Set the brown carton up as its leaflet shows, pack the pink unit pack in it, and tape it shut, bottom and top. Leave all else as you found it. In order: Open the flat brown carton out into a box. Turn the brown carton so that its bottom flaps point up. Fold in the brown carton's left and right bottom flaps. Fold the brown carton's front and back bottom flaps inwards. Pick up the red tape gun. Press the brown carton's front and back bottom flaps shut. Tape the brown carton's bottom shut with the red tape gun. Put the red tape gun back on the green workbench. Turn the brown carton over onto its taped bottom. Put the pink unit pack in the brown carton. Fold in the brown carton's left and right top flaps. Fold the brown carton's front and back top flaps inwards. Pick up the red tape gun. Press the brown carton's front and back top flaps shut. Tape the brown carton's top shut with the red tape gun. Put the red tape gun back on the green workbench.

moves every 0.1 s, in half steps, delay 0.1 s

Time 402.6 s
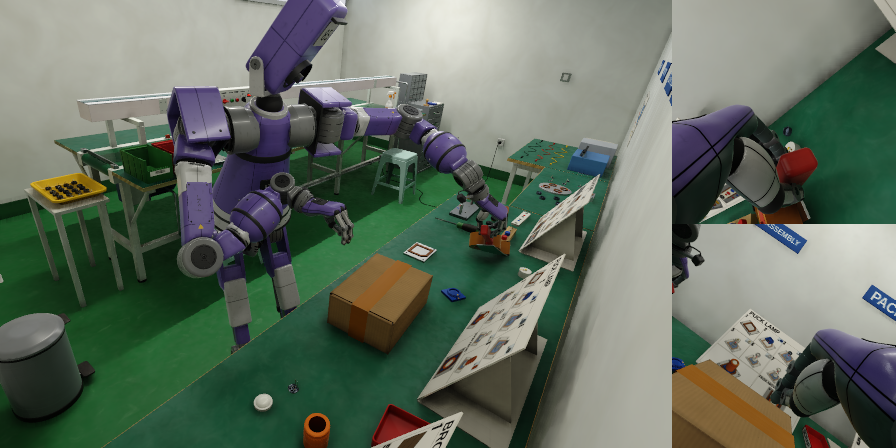C529 R517630471552581473572441463000t512551621i521545623m504554626r487551622e428633439 L637646519512597521409503542018t519475624i521443625m505442624r489456617e566572575

L492562488491496511500t500466487m500512496r499493505
L493556490492496509500
L493550492492498509500t499466487m500514494r498490506
L494548494492498509500
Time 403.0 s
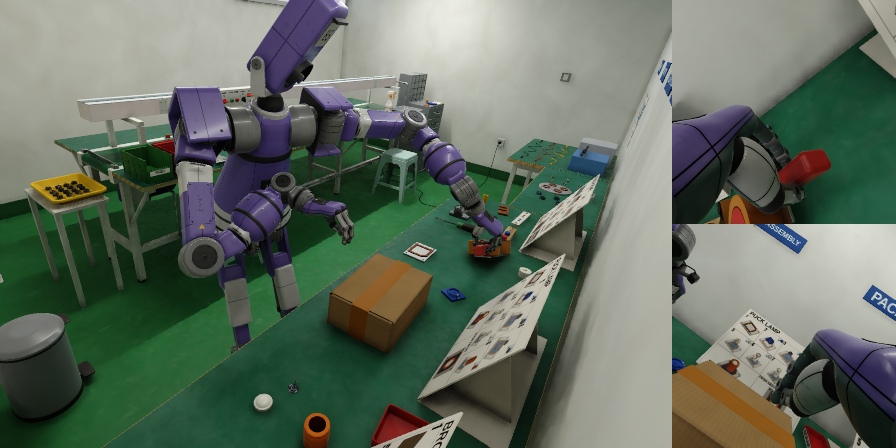C529 R517630471552581473572441463000t512551621i521545623m504554626r487551622e429633439 L635658514509598515409502542019t520476625i521443626m504441626r489458615e569575570

L497544497492496509500r498488508
L498542501492496509500i499517492r498487508
L499538503t501465486r498486509
L499536504493496504500
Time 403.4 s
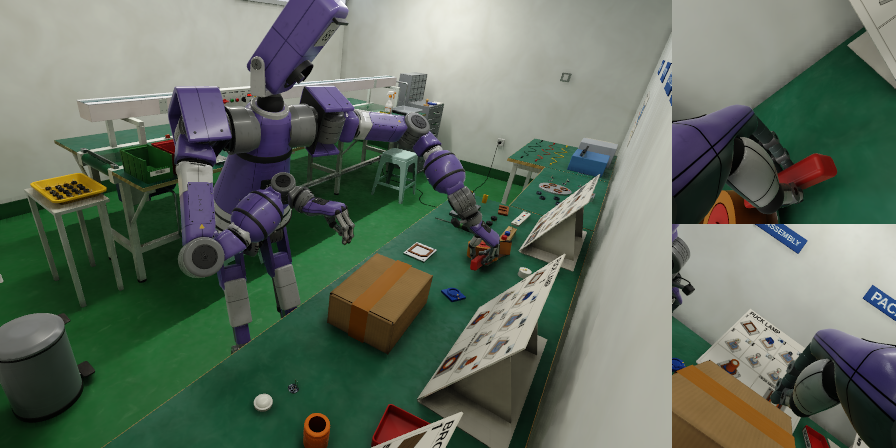C529 R517630471552581473572441463000t512551621i521545623m504554626r487551622e429633439 L634667512506599511409501542019t517476625i520444625m503440626r489459614e570577566

L499538504493496504500m502515493r498484510e505504484
L500534506493498504500
L501520504495498504500t504464486i502516493m501515492r498483510
Lr498483510
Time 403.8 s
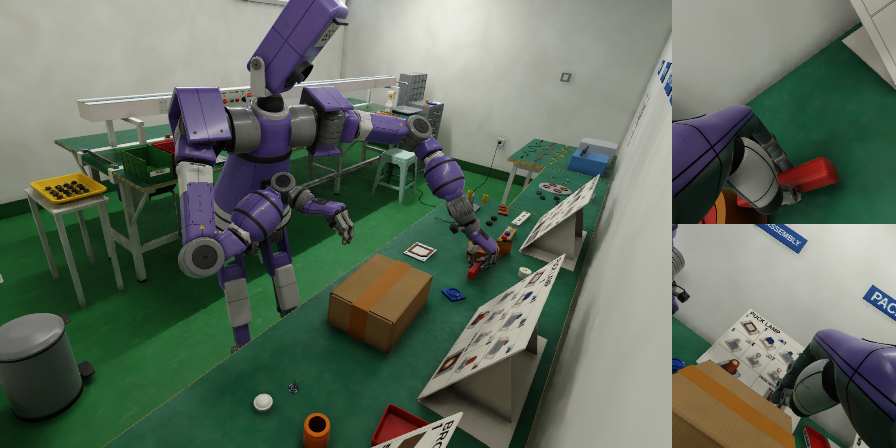C529 R517630471552581473572441463000t512551621i521545623m504554626r487551622e429633439 L633673511505600508409501542018t515476625i518444625m505441626r489458613e571579563

Lt506465487m500516491r498482511
hold
L499514509t505473492i500512495m501513494r499490507
L500510506t501491498i500504498m501505498r500496503
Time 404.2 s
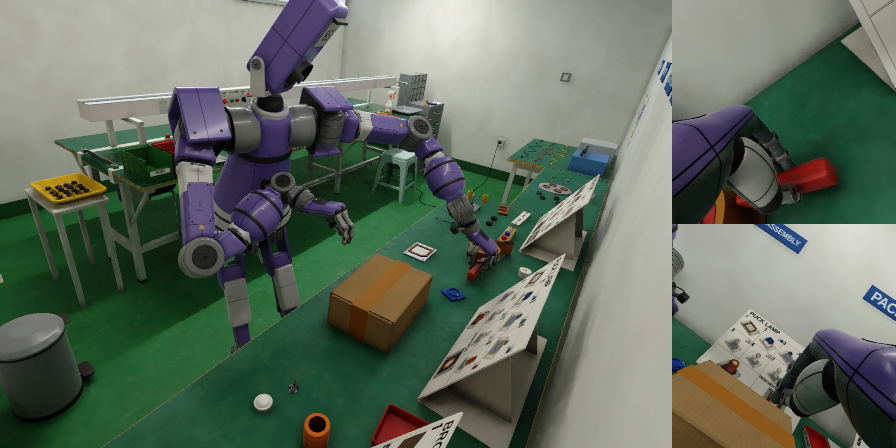C529 R517630471552581473572441463000t512551621i521545623m504554626r487551622e429633439 L633673510504600508409501542018t515475625i521444625m503440626r489457613e572579563

L499506504498498501500t500501500i500499500m501500500r500499500
L501500504500500500500i499498500m500499500
L501492502t500501500i499498500m500498500r500497501
L498460501t500502500i500498500m500498500r500496502
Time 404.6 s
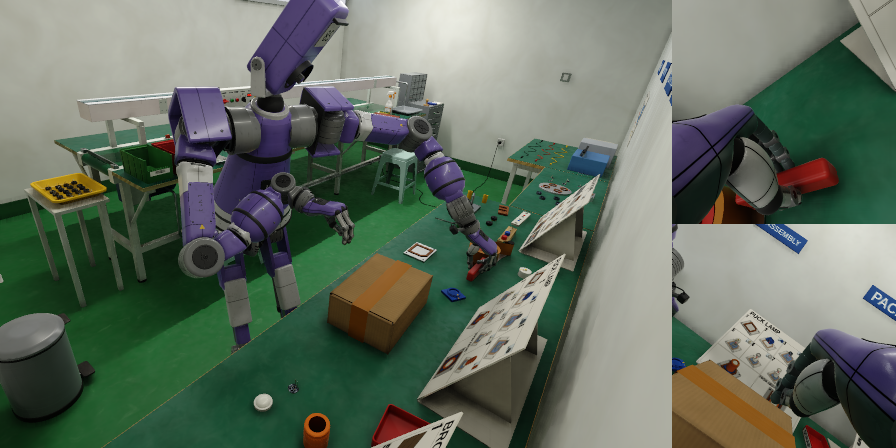C529 R517630471552581473572441463000t512551621i521545623m504554626r487551622e429634439 L633673510504600508409501543022t515477625i521443625m504438627r489457612e572579563

L497424503t500504499i500493500m500494499r499490503
L488406508t500506499i500487500m500489498r499480506
L478404511500500500500t500508500i500483501m500487499r499476506
L471404513t500510500i500483500m500486499r499475505
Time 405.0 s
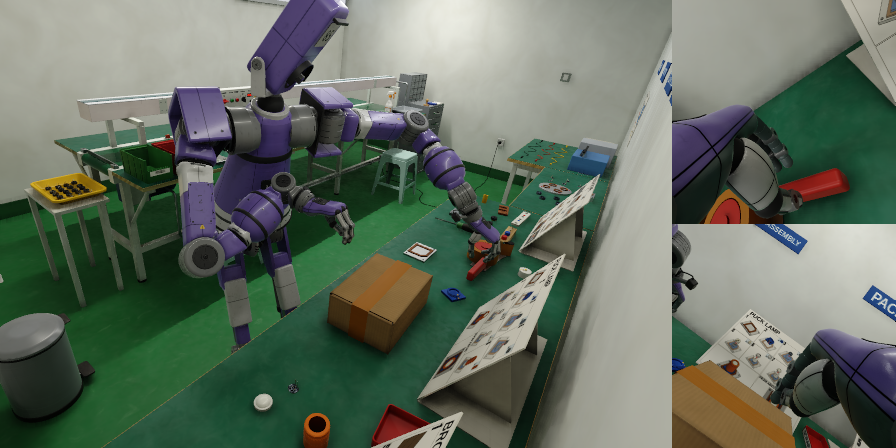C529 R517630471552581473572441463000t512551621i521545623m504554626r487551622e429633439 L632660511504600507409501542033t515481624i520435625m504431626r489445616e569575570

L464400518t500505500r499483502
L460402521
L462404520r500496500e465496549
L476442512i501500500
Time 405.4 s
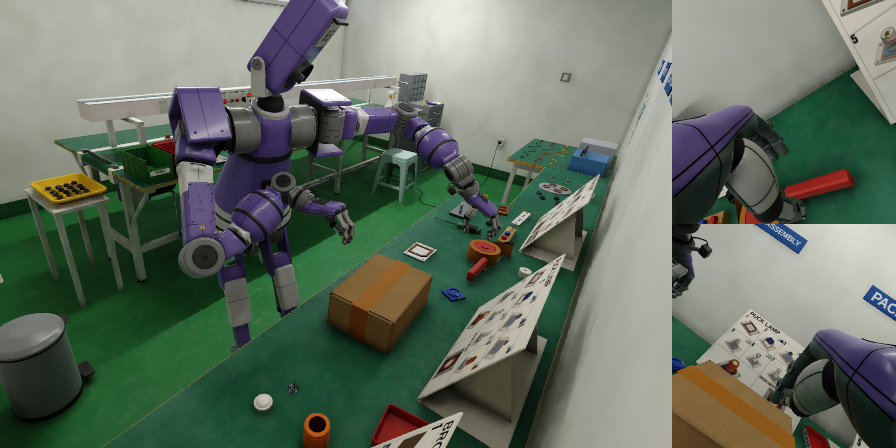C529 R517630471552581473572441463000t512551621i521545623m504554626r487551622e429633439 L625639514505600507409501542055t515489624i520418625m503418625r487420621e561571583

L493480504
hold
L502500499
Rt506520489i498488494
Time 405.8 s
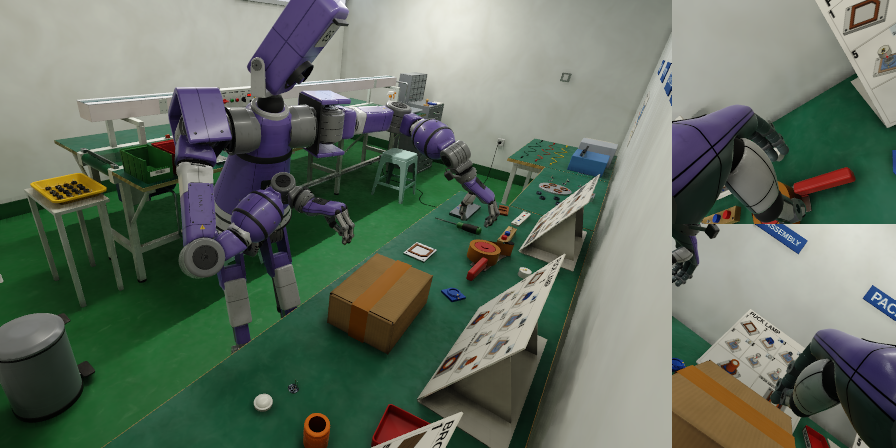C529 R517630471552581473572441463000t512551621i521545623m504554626r487551622e429634439 L622632516504600507409501542056t515489624i521418625m503418625r488418621e558571587

Rt505506496i500501499m500500498r499510502
Rt503476504i501525504m500522502r499526502
Rt501461505i502537503m500533501r499535500
Rt501454505i502537502m500526500r501526498
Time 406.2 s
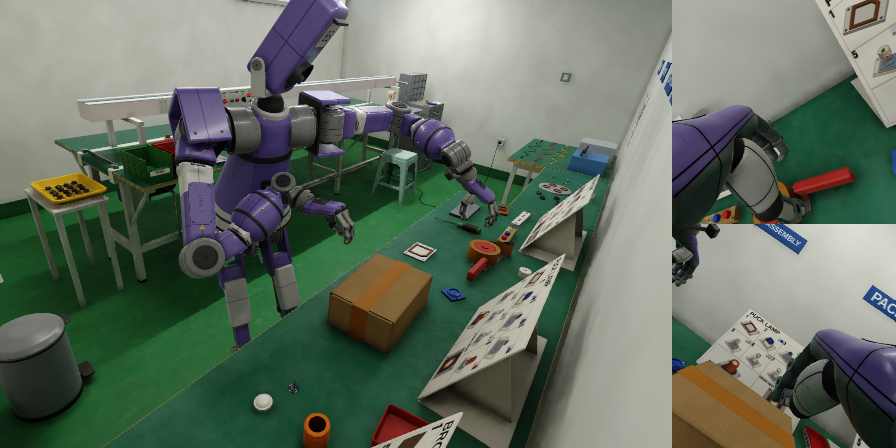C529 R517630471552581473572441463000t512551620i522549624m504559626r486562624e429634439 L622632516504600508409501542056t515489624i521418625m503418625r488418621e558571587

Rt501471500i498520499m500513498
Ri498510499m500507499r501505499
Rm500505499
hold
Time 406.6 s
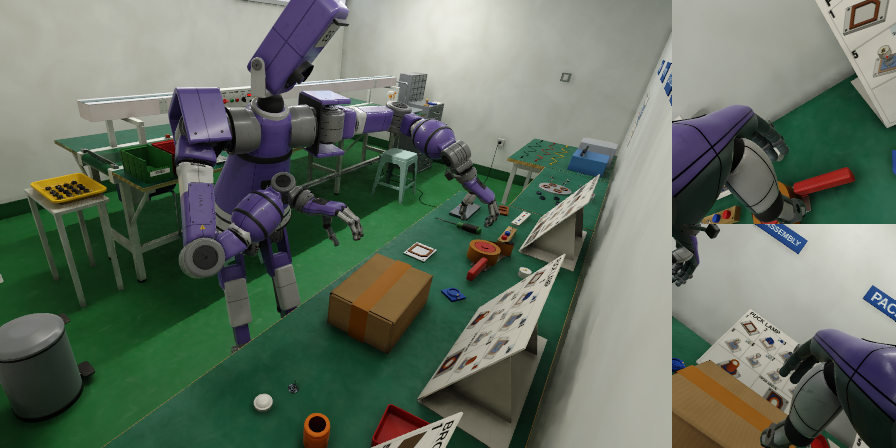C529 R517630471552581473572441463065t514506625i521586626m504587626r487588622e429634439 L622632516504600508409501542056t515489624i521418625m503418625r488418621e558571586

hold
hold
hold
hold
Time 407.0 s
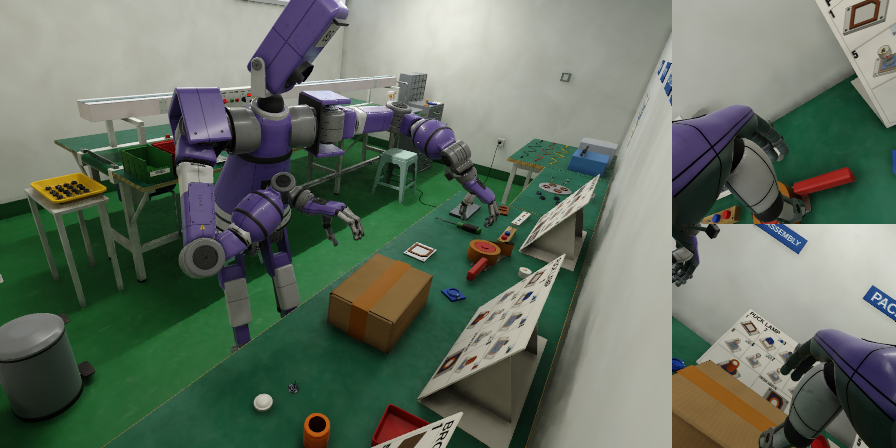C529 R517630471552581473572441463069t515505624i521589626m504590625r487589622e429634439 L622632516504600508409501542056t515489624i521418625m503418625r488418621e558571586

hold
hold
hold
hold
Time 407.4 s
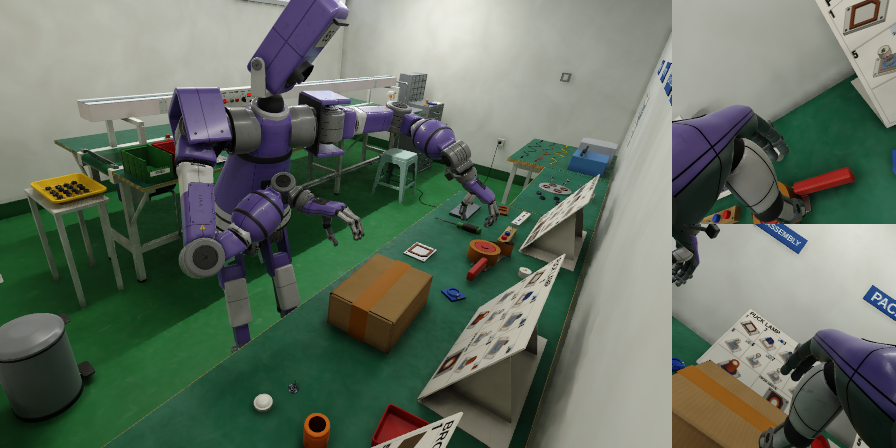C529 R517630471552581473572441463069t515505624i521589626m504590625r487589622e429634439 L622632516504600508409501542056t515489624i521418625m503418625r488418621e558571586

done
